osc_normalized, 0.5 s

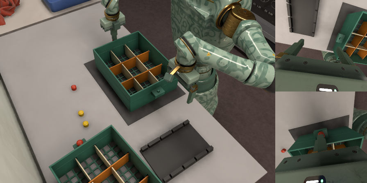R 468 -147 116, -1 -1 -100, -100 -8 1, 0. L 420 340 209, 0 0 -100, 8 -100 0, 110. Base. Camera 833 782 935, -29 -55 -79, -88 47 0

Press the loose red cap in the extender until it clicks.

[-0.004, -0.001, -0.075, 0.000, 0.000, 0.000, 1.00, 0.000, 0.000, 0.000, 0.000, 0.000, 0.000, -1.00, 0.000, 0.000, 0.000]
